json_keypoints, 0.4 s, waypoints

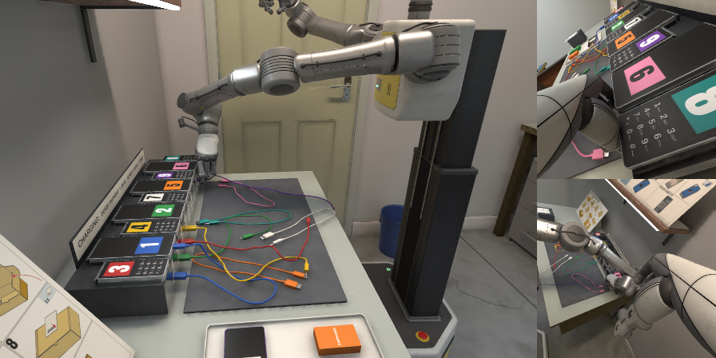R 477 -170 519, -13 12 -98, 72 69 0, 12, tips 16 31 122, 18 71 124, 7 47 80, -11 44 71. L 715 110 26, 8 3 -100, 18 -98 -2, 12, tips 16 -30 122, 19 -71 124, 7 -46 75, -11 -44 66. Base. Camera 516 1117 487, -1 -91 -41, -100 1 0
{"right": {"points": [492.4, -185.2, 637.3, 465.7, -181.5, 519.2, 489.0, -159.0, 519.1], "thumb": [16.4, 30.8, 122.2], "index": [17.9, 71.4, 123.9], "middle": [7.1, 47.3, 80.0], "ring": [-10.7, 43.7, 70.8]}, "left": {"points": [706.0, 106.0, 145.9, 718.1, 93.9, 26.0, 712.4, 125.8, 26.6], "thumb": [16.4, -30.2, 121.8], "index": [18.6, -71.3, 123.6], "middle": [6.6, -46.2, 74.8], "ring": [-10.6, -43.9, 66.4]}, "base": [0.0, 0.0, 0.000]}

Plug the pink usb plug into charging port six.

{"right": {"points": [493.1, -185.3, 637.0, 466.5, -181.6, 519.0, 489.4, -159.4, 518.8], "thumb": [16.5, 30.1, 122.2], "index": [17.9, 71.3, 123.8], "middle": [7.1, 47.0, 79.6], "ring": [-10.8, 43.9, 70.6]}, "left": {"points": [668.0, 100.4, 204.3, 676.5, 88.0, 84.1, 671.9, 120.5, 84.9], "thumb": [16.0, -30.2, 121.8], "index": [18.3, -70.8, 123.6], "middle": [6.6, -47.1, 80.0], "ring": [-10.6, -43.4, 71.1]}}
